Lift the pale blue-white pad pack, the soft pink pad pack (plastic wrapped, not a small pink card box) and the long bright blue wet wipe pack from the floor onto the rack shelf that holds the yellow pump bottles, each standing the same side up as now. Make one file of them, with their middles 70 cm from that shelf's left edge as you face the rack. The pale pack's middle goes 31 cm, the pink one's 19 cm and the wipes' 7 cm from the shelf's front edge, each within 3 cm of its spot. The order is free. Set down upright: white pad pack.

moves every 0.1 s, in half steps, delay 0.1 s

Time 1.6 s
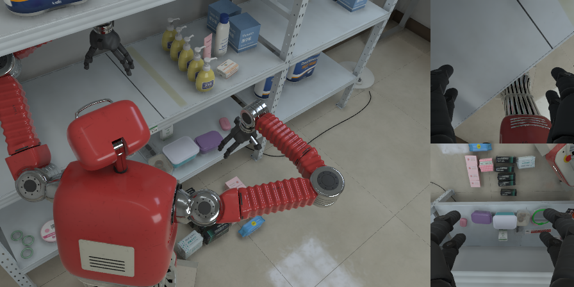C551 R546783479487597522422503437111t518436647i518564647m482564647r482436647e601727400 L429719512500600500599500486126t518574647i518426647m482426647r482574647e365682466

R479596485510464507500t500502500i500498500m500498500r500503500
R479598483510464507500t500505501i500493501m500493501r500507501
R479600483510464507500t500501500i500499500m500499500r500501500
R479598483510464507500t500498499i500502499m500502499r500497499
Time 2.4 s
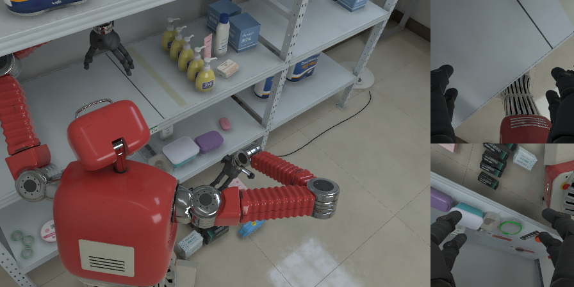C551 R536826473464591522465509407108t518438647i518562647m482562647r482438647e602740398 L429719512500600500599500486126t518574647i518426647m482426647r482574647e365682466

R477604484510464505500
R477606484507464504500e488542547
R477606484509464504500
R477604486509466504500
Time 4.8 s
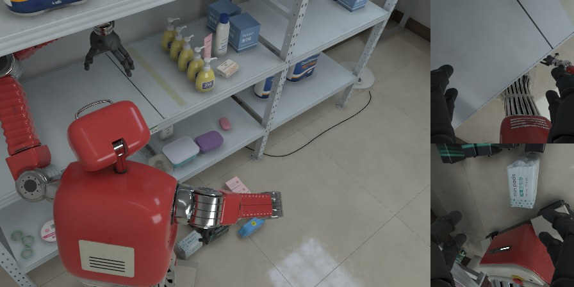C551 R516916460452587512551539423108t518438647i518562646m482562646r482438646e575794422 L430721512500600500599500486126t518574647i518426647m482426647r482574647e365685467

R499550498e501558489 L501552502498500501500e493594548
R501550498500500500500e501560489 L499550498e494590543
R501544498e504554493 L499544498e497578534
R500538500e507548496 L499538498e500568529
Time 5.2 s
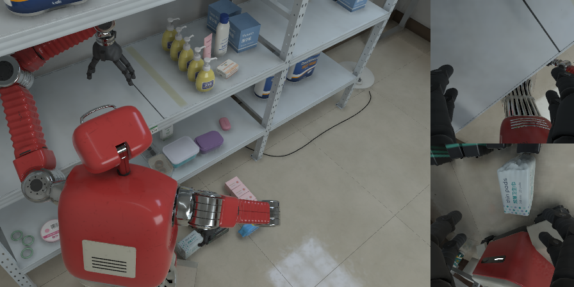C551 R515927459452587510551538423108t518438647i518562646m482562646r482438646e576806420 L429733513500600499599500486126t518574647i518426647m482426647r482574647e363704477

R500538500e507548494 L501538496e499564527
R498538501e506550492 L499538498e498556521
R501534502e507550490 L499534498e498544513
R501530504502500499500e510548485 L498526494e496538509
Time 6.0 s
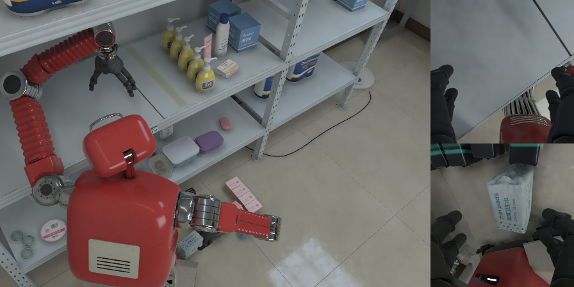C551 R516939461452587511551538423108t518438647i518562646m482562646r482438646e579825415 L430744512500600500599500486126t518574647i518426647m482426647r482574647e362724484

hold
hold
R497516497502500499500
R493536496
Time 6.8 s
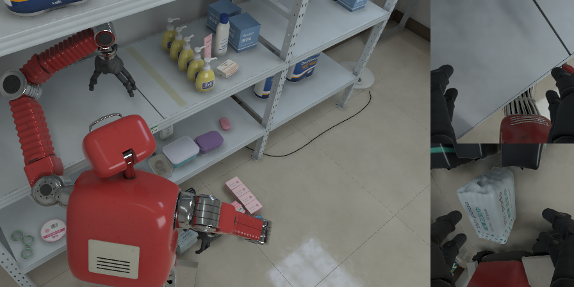C551 R513951460452587512551539424108t518438647i518562646m482562646r482438646e571832415 L429744512500600500599500486126t518574647i518426647m482426647r482574647e362723484

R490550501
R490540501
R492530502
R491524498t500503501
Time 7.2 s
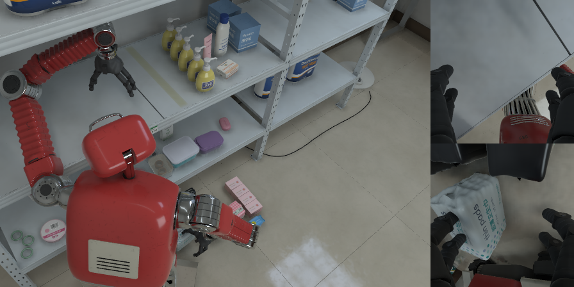C551 R511961461451587513551540424111t518435646i518562646m482562646r482437646e561839415 L429744512500600500599500486126t518574647i518426647m482426647r482574647e362723484

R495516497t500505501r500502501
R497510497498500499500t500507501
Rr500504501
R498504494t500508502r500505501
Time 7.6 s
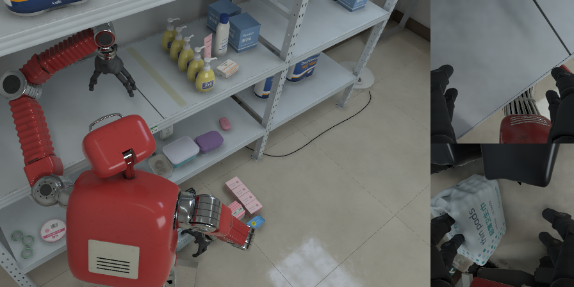C551 R510963462451586514550541424112t518434645i518562646m482562646r482435646e557842414 L429744512500600500599500486126t518574647i518426647m482426647r482574647e362723484

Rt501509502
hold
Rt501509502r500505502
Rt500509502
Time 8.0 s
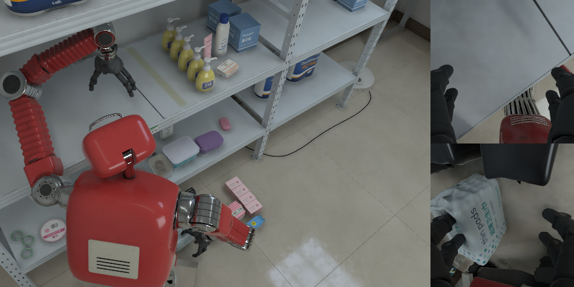C551 R510963461451586514550541424110t519436646i518562646m482562646r482437646e557842414 L429744512500600500599500486126t518574647i518426647m482426647r482574647e362723484

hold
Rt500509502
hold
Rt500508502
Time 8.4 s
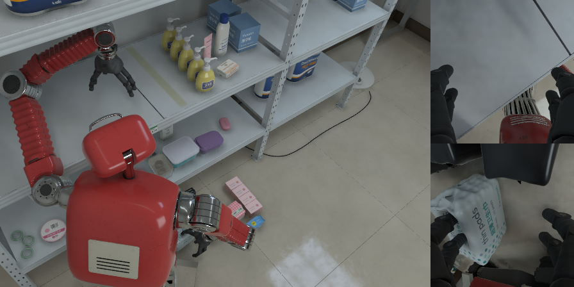C551 R510963461451586514550541424108t518438647i518562646m482562646r482438647e557842414 L429744512500600500599500486126t518574647i518426647m482426647r482574647e362723484

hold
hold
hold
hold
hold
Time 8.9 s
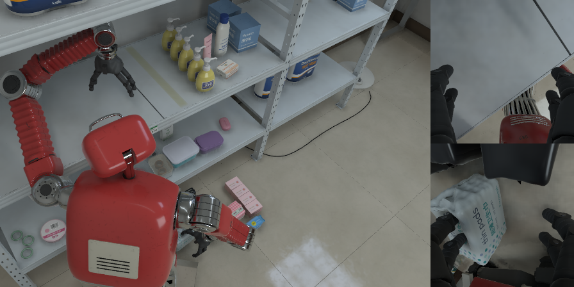C551 R510963461451586514550541424107t518438647i518562646m482562646r482438647e557842414 L429744512500600500599500486126t518574647i518426647m482426647r482574647e362723484

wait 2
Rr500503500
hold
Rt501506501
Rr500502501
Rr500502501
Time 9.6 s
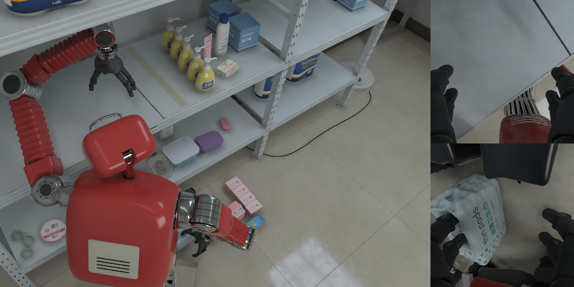C551 R510963461451586514550541424107t518438647i518562646m482562646r482439646e557842414 L429744512500600500599500486126t518574647i518426647m482426647r482574647e362723484

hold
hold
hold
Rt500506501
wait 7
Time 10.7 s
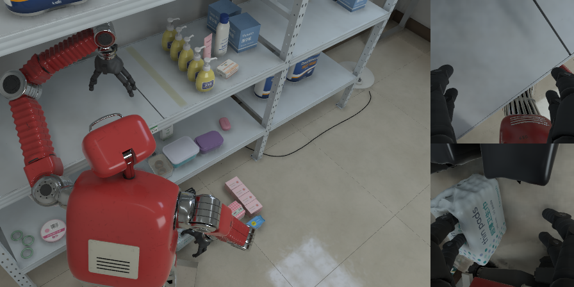C551 R510963461451586514550541424108t519438647i518562646m482562646r482438646e557842414 L429744512500600500599500486126t518574647i518426647m482426647r482574647e362723484

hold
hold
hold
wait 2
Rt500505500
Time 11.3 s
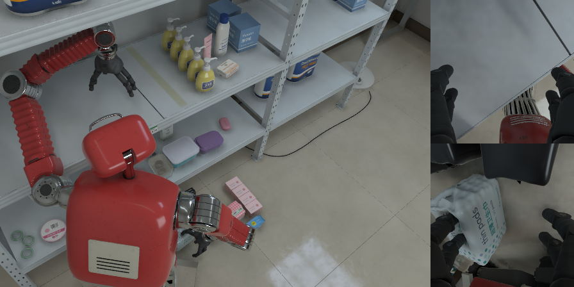C551 R510963461451586514550541424108t519438647i518562646m482562646r482438646e557842414 L429744512500600500599500486126t518574647i518426647m482426647r482574647e362723484

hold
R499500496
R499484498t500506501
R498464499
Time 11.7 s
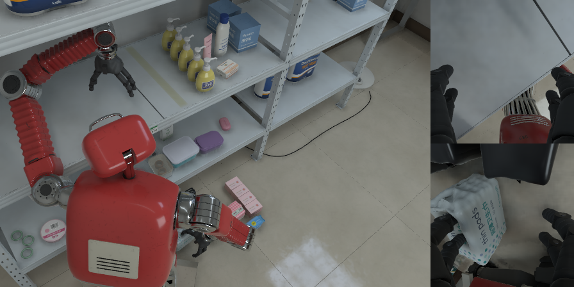C551 R510962461451586514550541424108t518438646i518562646m482562646r482438647e559841414 L429744512500600500599500486126t518574647i518426647m482426647r482574647e362723484

R497446503t500506502
R489436512t500503501r500500501
R477444529496500499500t500498500r500498499
R465462539496502499500t500495499r500498499
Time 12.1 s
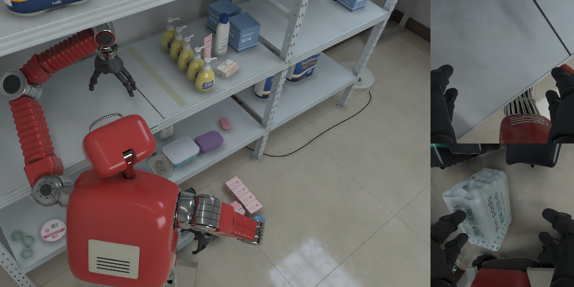C551 R509953462452587513551540424102t518443647i518562646m482562646r482440647e567835417 L429744512500600500599500486126t518574647i518426647m482426647r482574647e362723484

R465480539496502499500
R470488534498500499500t500497500
R485494519
hold
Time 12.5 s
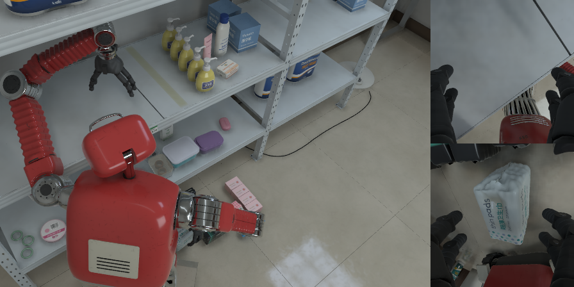C551 R503948470453587511551537422107t518439647i518562646m482562646r482438647e565833424 L429744512500600500599500486126t518574647i518426647m482426647r482574647e362723484

hold
hold
hold
hold
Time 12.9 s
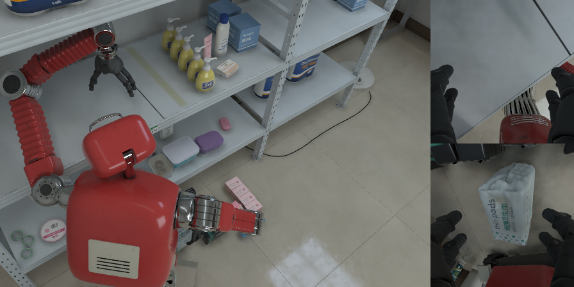C551 R502948471453588511551537422108t518438647i518562646m482562646r482438646e565833425 L429744512500600500599500486126t518574647i518426647m482426647r482574647e362723484

R500496500
hold
hold
R499500498
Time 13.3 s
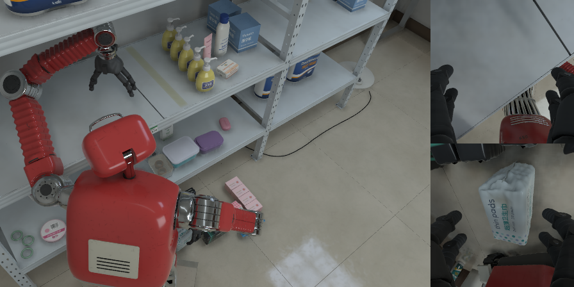C551 R502948471453588511551537422108t518438647i518562646m482562646r482438646e565833425 L429744512500600500599500486126t518574647i518426647m482426647r482574647e362723484

R498514499500502500500
R496530499
R494544500502502501500
R492546500
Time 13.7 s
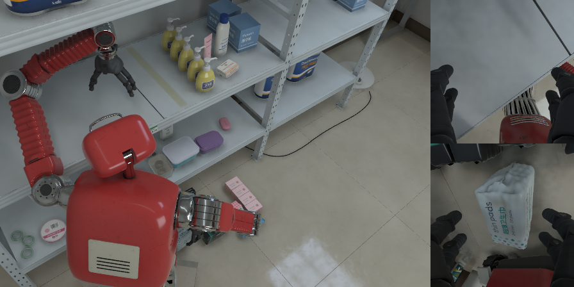C551 R502953471453587511550537422108t518438647i518562646m482562646r482438646e560837424 L429744512500600500599500486126t518574647i518426647m482426647r482574647e362723484

R491540498
R492534500502500499500
R492526502
R494520502
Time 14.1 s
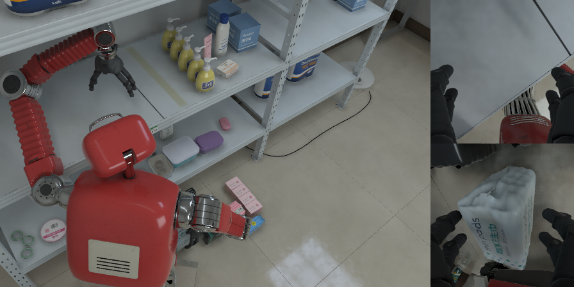C551 R500961471452587512550538422108t518438647i518562646m482562646r482438646e552842423 L429744512500600500599500486126t518574647i518426647m482426647r482574647e362723484

R498510501
hold
hold
hold
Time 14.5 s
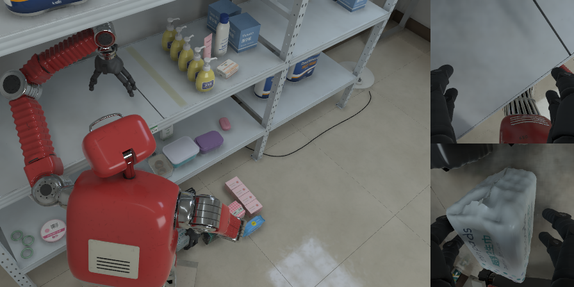C551 R499964471452587512550538422108t518438647i518562646m482562646r482438646e548844423 L429744512500600500599500486126t518574647i518426647m482426647r482574647e362723484

Rt500504500i500496500m500496500r500504500
Rt500508500i500493500m500493500r500507500
Rt500510500i500490500m500490500r500510500
Rt500509500i500489500m500489500r500511500
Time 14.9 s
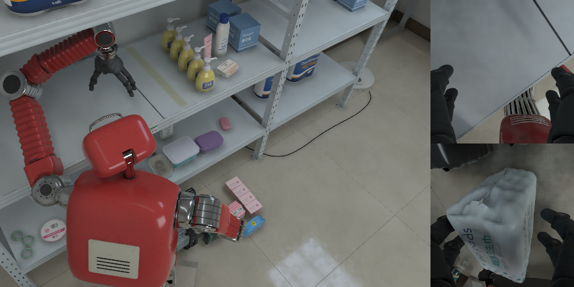C551 R499964471452587512550538422100t518442647i518558646m482558646r482442646e548844423 L429744512500600500599500486126t518574647i518426647m482426647r482574647e362723484

Rt500506500i500489500m500489500r500511500
Rt500505499i500489500m500489500r500511500
Rt500505499i500489500m500488500r500511500
Rt500506500i500488500m500488500r500512500
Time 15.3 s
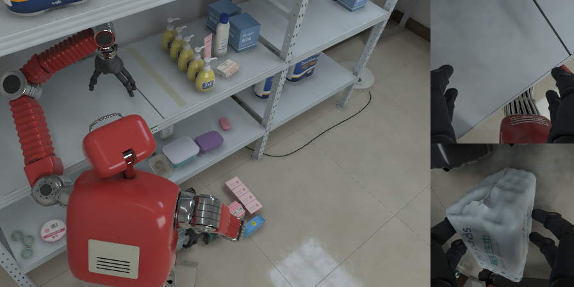C551 R499964471452587512550538422076t518452646i518544646m482545646r482456646e548844423 L429744512500600500599500486126t518574647i518426647m482426647r482574647e362723484

Rt500508500i500489500m500489500r500511500
Rt500509500i500495500m500495500r500505500
Rt500510500i500495500m500495500r500505500
Rt500505500i500499500m500495500r500501500
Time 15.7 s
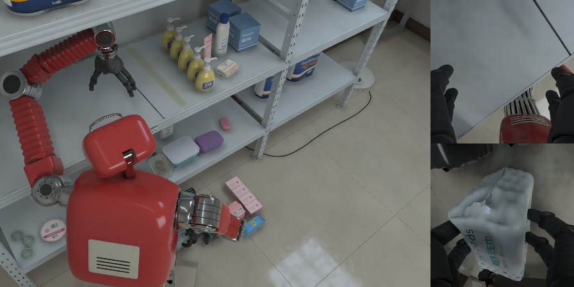C551 R499964471452587512550538422064t518459646i518539647m482538647r482461647e548844423 L429744512500600500599500486126t518574647i518426647m482426647r482574647e362723484

Rt500499500i500500499
Ri500500499
Ri500500499r500501500
Rr500500499
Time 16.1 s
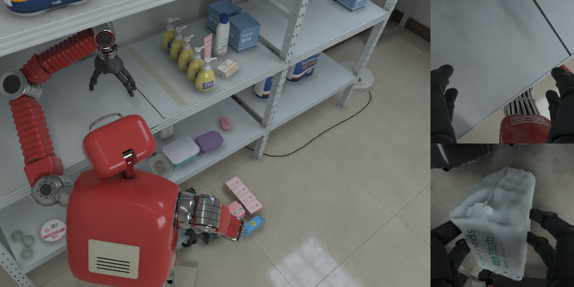C551 R499964471452587512550538422068t518459646i518543647m482538647r482460647e548844423 L429744512500600500599500486126t518574647i518426647m482426647r482574647e362723484

Ri500499500
Ri500499500
Rt500501500m500495499r500501500
hold
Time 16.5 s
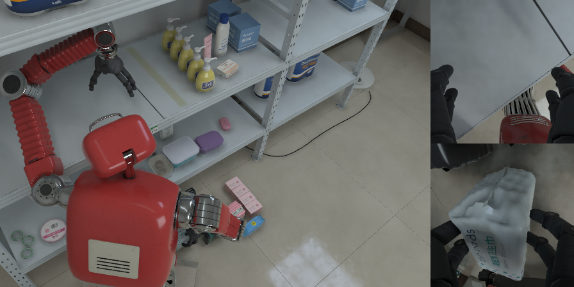C551 R499964471452587512550538422070t518459646i518544646m482538647r482458646e548844423 L429744512500600500599500486126t518574647i518426647m482426647r482574647e362723484

hold
Rm500495500r500501500
Rt500501500
hold
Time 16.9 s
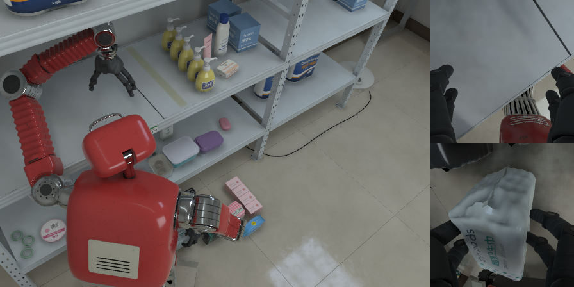C551 R499964471452587512550538422070t518458646i518544646m482537647r482458646e548844423 L429744512500600500599500486126t518574647i518426647m482426647r482574647e362723484

Rt500502500i500497500m500497499r500503500
Rt500506500i500491500m500492499r500509500
Rt500510499i500486499m500486497r500514499
Rt500511499i500485498m500484497r500515498
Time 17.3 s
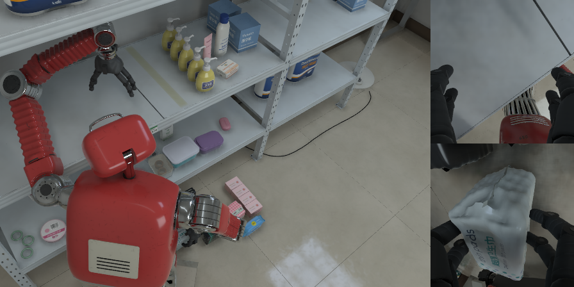C551 R499964471452587512550538422068t518459646i518543647m482537647r482459646e548844423 L429744512500600500599500486126t518574647i518426647m482426647r482574647e362723484

R500486500t500511499i500485498m500484497r500515498
R500468500t500510499i500486498m500485497r500514498
R502448499t500510499i500486498m500485497r500513498
R503432495t500510499i500486498m500484497r500513498
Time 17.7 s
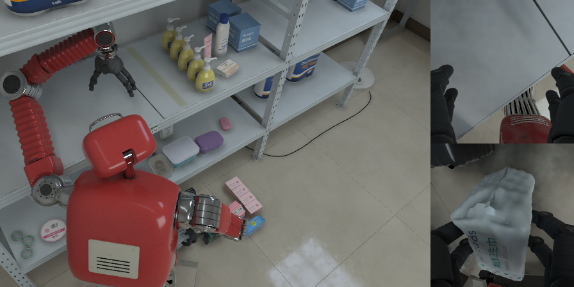C551 R499961471452587513550538422052t518467646i518535646m482530646r482468646e551842424 L429744512500600500599500486126t518574647i518426647m482426647r482574647e362723484

R505428490
R509432487t500507499i500490498m500487498r500509499
R507448488t500505499i500493499m500490498r500506499
Rt500504500i500495500m500492499r500505500
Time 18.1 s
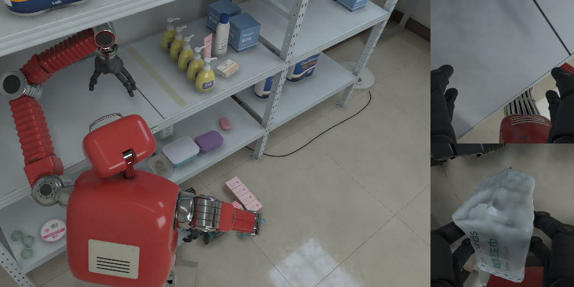C551 R501948470453587513550538422047t518469646i518532646m482529646r482470646e566833424 L429744512500600500599500486126t518574647i518426647m482426647r482574647e362723484

R499492498t500503500i500496500m500493499r500504500
Rt500503500i500496499m500493499r500503500
Rt500503500i500496499m500493499r500503500
Ri500496499m500494499
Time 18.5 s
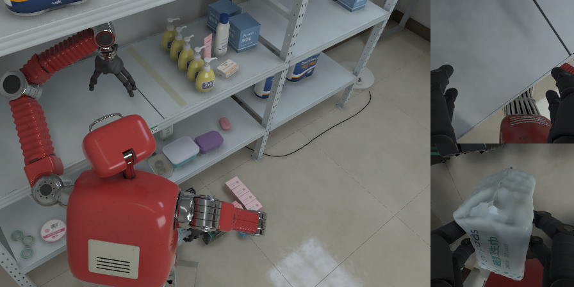C551 R501945469452587513550538422051t518468647i518535647m482531647r482468647e568832424 L429745512500600500599500486126t518574647i518426647m482426647r482574647e362723484

Rt500503499i500496499r500503499
R500496500t500503499
Ri500496499e500496506
Rt500505499i500492499m500490498r500507499
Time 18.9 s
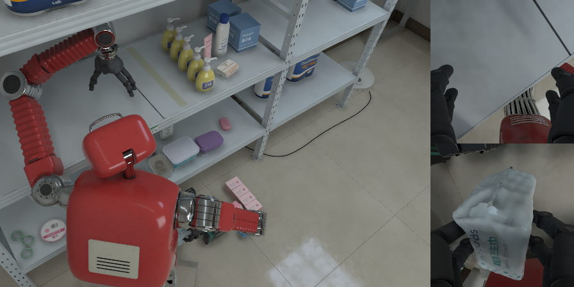C551 R501945469452587512550538422053t518467647i518536647m482532648r482466647e568832424 L429744512500600500599500486126t518574647i518426647m482426647r482574647e362723484

Rt500509498i500488498m500485496r500512498
Rt500509498i500487498m500484496r500513498
Ri500489498m500487497r500510498
Rt500505500i500493499m500490498r500506499
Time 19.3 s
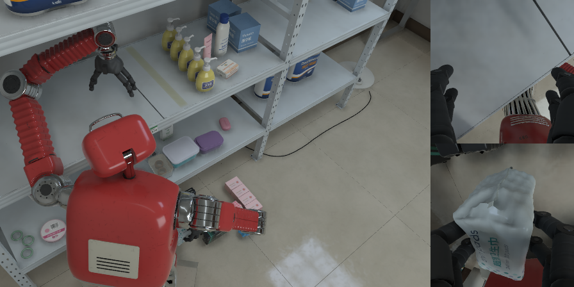C551 R501945469452587512550538422048t518469646i518533647m482529647r482469646e568831424 L429745512500600500599500486126t518574647i518426647m482426647r482574647e362723484

Rt500503500i500495499m500492498r500504499
Rt500502500i500496499m500493499r500503500
Ri500497500m500494499r500503500
Rt500502500m500494499r500503500
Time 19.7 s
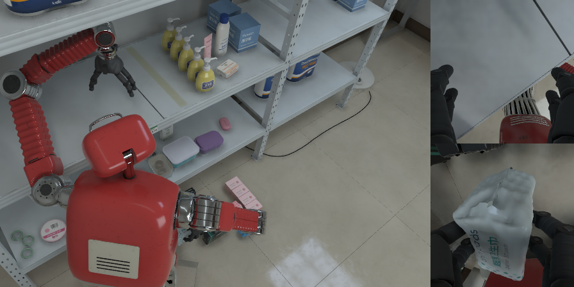C551 R501945469452587512550538422050t518468647i518534647m482530647r482468646e568831424 L429744512500600500599500486126t518574647i518426647m482426647r482574647e362723484

Ri500497500
Ri500496499
Rt500504499i500495498m500492498r500505499
Rt500505499i500493499m500491498r500506499
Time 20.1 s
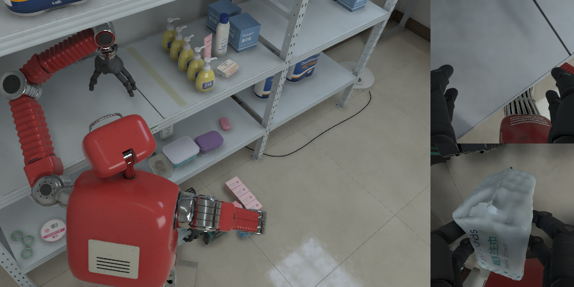C551 R501945469452587512550538422053t519467647i518536647m482532647r482467647e568831424 L429744512500600500599500486126t518574647i518426647m482426647r482574647e362723484

Rm500490498
R500496500t500505499i500492499m500490498r500507499 L501496498
R500476500i500493499 L514498492504504499500e503490495
R501448502m500491498r500506499 L531500485510510497500e507486494
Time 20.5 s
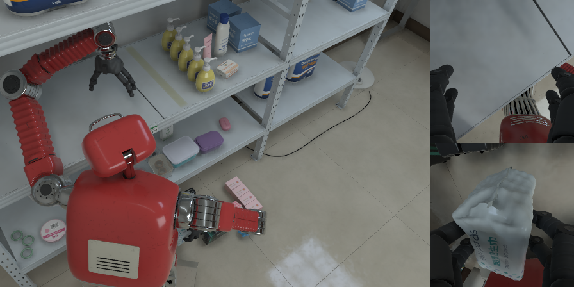C551 R501945469452587512550538422051t519468647i518535647m482531647r482467647e568831424 L430744512500600500599500486126t518574647i518426647m482426647r482574647e362723484

R504422505i500495499r500505499 L548500478513516496500
R502408506t500503500m500492499r500504500 L559498475515520494500
R502398508501502502500m500493499 L572496469518526491500
R502392508i500496500 L580490467520528488500
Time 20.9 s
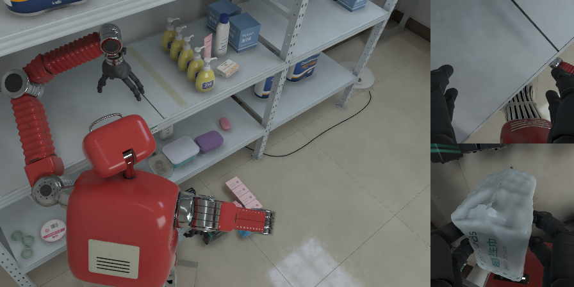C551 R501931470453587513550538422051t519468646i518535647m482531647r482467647e576825422 L439745508503600508597499476126t518574647i518426647m482426647r482574647e365721484

R503388510i500495499m500492498r500505499e542448494 L586486465519530486500
R501388510i500494499m500491498r500506499e539448499 L586480465516532485500
R501388510501502502500e535450498 L583474464515532485500
R503392510 L583468464512532484500
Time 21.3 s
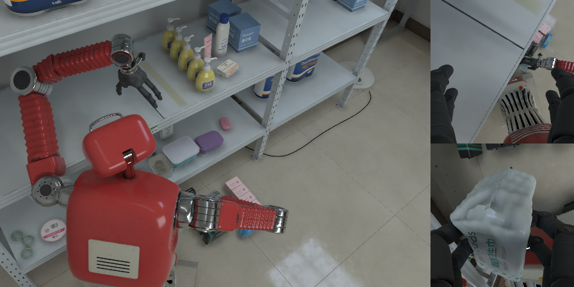C551 R502908472452587514549539422052t519467647i518535647m482531647r482467647e585815420 L457743502515597519589495455126t518574647i518426647m482426647r482574647e373718485

R503388512 L581462462512534484500
R503388510 L578456461512534484500
R503390510 L576452462510534485500e543484496
R503390510501502502500 L572446461510534485500e540482493
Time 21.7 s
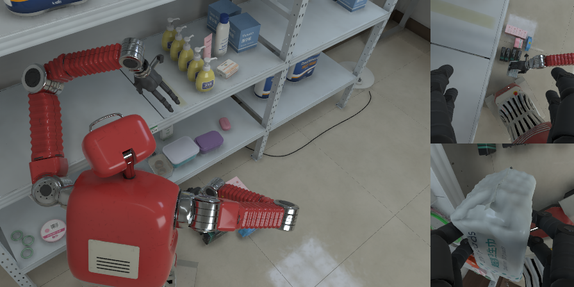C551 R503885474452587514547539421052t519467647i518535647m482531647r482467647e592805419 L475735494531593522575491434126t518574647i518426647m482426647r482574647e383716486

R503388512r500505499 L569440457510534485500
R503390510 L566434454510534483500
R503390510e513456509 L560432454510534483500
R503390510e512454511 L553430452510532485500
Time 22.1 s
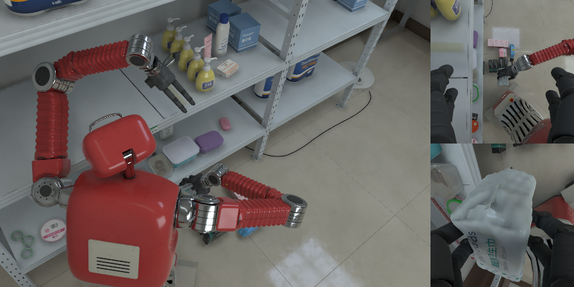C551 R503862476452586515546540421052t519467647i518535647m482531647r482467647e596795418 L490723485546587519555489417126t518574647i518426647m482426647r482574647e392712484

R503386512 L549424444512532484500
R503388510499502502500 L544420437512534484500
R503388510 L533420434513532482500
R503386512 L528420430515530479500
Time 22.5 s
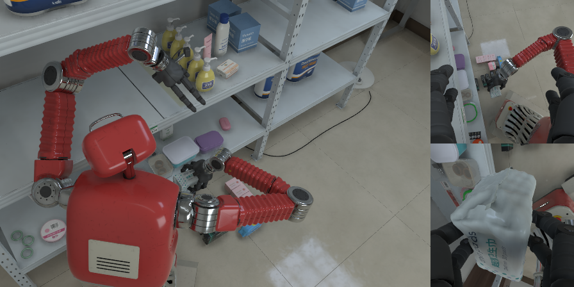C551 R504839479451586515546540421052t519467647i518535647m482531647r482467647e598786420 L501708474559580513532491406126t518574647i518426647m482426647r482574647e401708480

R501388512500500500500 L518422424517526479500e506476477
R499388513 L510426420516526477500e498476478
R498390513 L498430413517522472500e492486486
R496392516e491464536 L487436412516518470500e487492491
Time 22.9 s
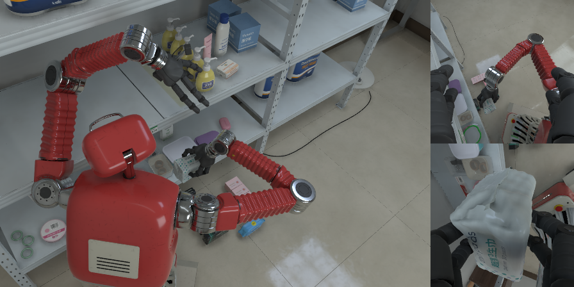C551 R505816481451586516545540420052t519467647i518535647m482531647r482467647e598779424 L505692459572569508511499401126t518574647i518426647m482426647r482574647e403703475

R495388520501502502500 L482442414515514471500e484494494
R491388521 L479452421511510472500e492500502
R488392524 L482468437508506477500e495506505
R483396528500502500500 L484478452505504482500
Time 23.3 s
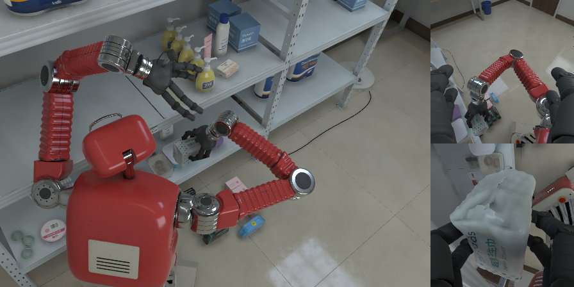C551 R504793485451586516544541420052t519467647i518535647m482531647r482467647e596771433 L502679441586551506502509400126t518574647i518426647m482426647r482574647e401701474

R478396533r500506499 L488484466503502489500
R472396539 L493492483
R465406545501502502500
R459412551501504502500
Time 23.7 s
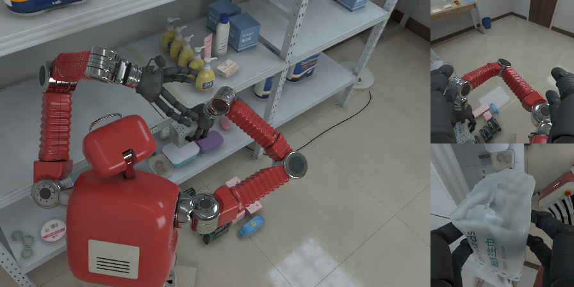C551 R499772492451586517543540419052t519467647i518535647m482531647r482467647e589763446 L500676434590544506501511401126t518574647i518426647m482426647r482574647e400701474

R450422558502506499500
R442432565
R435446573502504501500
R434458573502506501500r500505499e427460550
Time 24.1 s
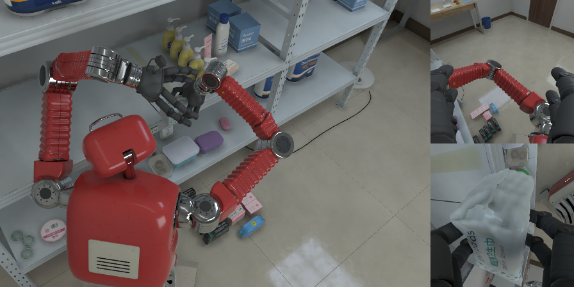C551 R489755505451585518541541418052t519467647i518535647m482531647r482467647e575753461 L500676434590544506501511401126t518574647i518426647m482426647r482574647e400701474

R430466576504506501500e422462547
R426474577504506501500e421470543
R425486580e418478540
R425492580502506501500t500505499
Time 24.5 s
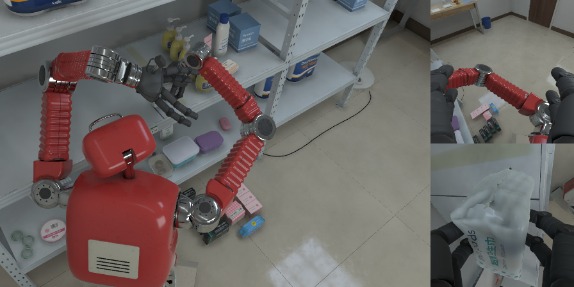C551 R475749521452585520538541417052t519467647i518535647m482531647r482467646e559745471 L500676434590544506501511401126t518574647i518426647m482426647r482574647e399701474

R423498578504506501500r500506499
R424506578504506501500
R427514579
R426518577504504501500
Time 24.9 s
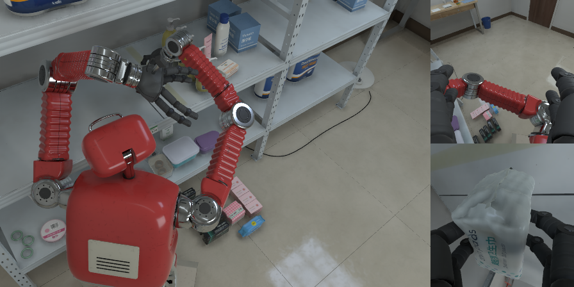C551 R459749538452585523535542416051t519468646i518535647m482531647r482467646e540741478 L500676434590544506501511401126t518574647i518426647m482426647r482574647e399701474

R428524575504506501500
R430532574r500505499
R438538566504504501500t500503500
R451540554r500505500
